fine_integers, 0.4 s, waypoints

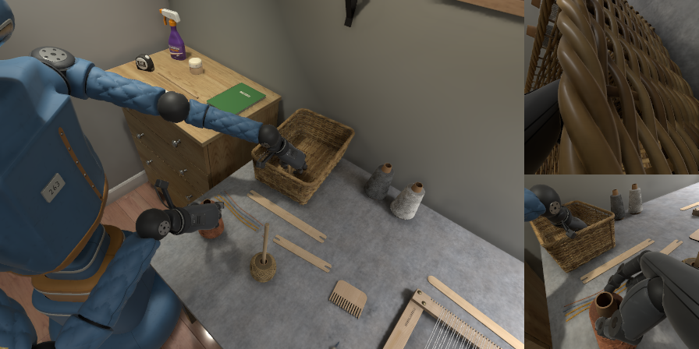R 497 2 132, -11 69 -72, 99 5 -10, 20, tips 17 22 123, 26 73 125, 6 44 74, -13 40 66. L 765 267 32, 1 46 -89, -96 26 13, 24, tips 17 -27 123, 25 -67 125, 6 -67 124, -13 -40 66. Camera 632 -496 822, 2 68 -74, 100 1 4
49727,204,13242,-17243,-17471,-5946,1996,1708,2172,12328,2585,7258,12503,560,4377,7399,-1310,3996,6555,76460,26658,3240,-16716,22506,5410,2403,1686,-2661,12333,2535,-6711,12457,560,-6717,12431,-1311,-4014,6604

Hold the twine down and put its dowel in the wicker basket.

49756,158,13504,-17247,-17475,-5943,1994,1655,2122,12334,2585,7150,12488,560,4379,7411,-1321,3990,6559,76461,26754,3597,-16723,22500,5404,2897,1675,-2337,12365,2545,-7019,12449,560,-7002,12441,-1330,-4016,6628
